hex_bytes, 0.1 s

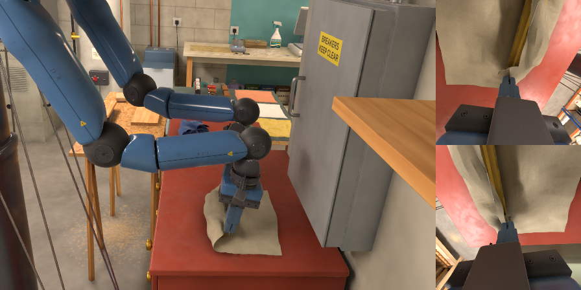R 66 561 800, -17 99 -1, 99 17 2, 2. L 58 556 1002, -17 99 -2, -98 -17 -8, 2. Base. Camera 1530, 2 40 92, 100 -6 0

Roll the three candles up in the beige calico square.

8018057FE800800800F3E7F48017F5800800800FEE800800800
